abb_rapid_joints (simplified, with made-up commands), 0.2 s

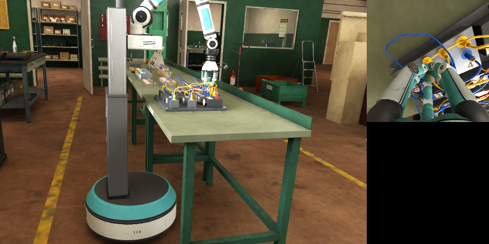R joints 15 41 121 0 17 162, 466 -112 973, 0 0 -100, -100 -6 0, 6, tips 0 -9 147, 12 -3 148, 7 10 147, -7 10 147, -12 -4 148. Torso joints 893. Base. Camera -199 -1938 1259, 26 93 -26, 97 -26 4
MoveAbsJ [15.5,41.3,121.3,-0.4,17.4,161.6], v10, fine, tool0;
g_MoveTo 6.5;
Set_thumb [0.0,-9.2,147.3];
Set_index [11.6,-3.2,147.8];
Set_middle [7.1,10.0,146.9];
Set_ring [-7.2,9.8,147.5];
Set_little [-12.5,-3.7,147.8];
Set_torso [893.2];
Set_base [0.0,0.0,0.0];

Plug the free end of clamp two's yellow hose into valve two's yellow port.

MoveAbsJ [15.5,41.3,121.3,-0.4,17.4,161.7], v10, fine, tool0;
g_MoveTo 0.0;
Set_thumb [0.0,-8.1,146.8];
Set_index [7.9,-2.4,146.3];
Set_middle [4.3,6.3,146.8];
Set_ring [-4.9,6.9,146.6];
Set_little [-8.3,-2.3,146.6];
Set_base [0.1,-0.1,0.0];
